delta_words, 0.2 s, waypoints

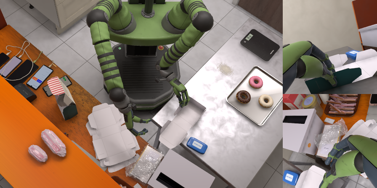R 134 1592 682, 80 60 9, -32 54 -78, 43, tips 15 12 146, 23 71 144, 6 70 143. L 344 1726 871, 24 78 -58, -68 56 47, 0, tips 15 -36 146, 23 -49 144, 6 -48 144. Camera 1765, 6 88 47, 100 -7 0

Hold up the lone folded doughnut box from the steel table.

R right 0 tipaway 0 close 1t500500500i500499500m500500500 L left 3 up 21 tipaway 0t501488499i498507497m500505497
